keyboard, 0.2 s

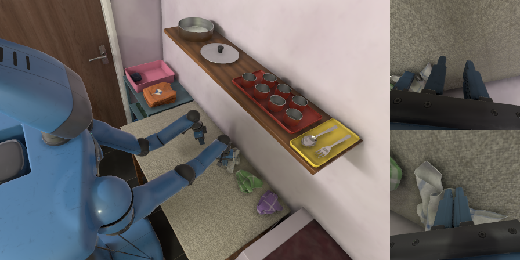R 266 1131 750, 21 98 5, -96 20 21, 6. L 122 1060 863, 31 95 7, -1 -7 100, 31. Base. Camera 1147, 5 75 66, 100 -7 0

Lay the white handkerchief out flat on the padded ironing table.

R> d2 r1 l1 x5
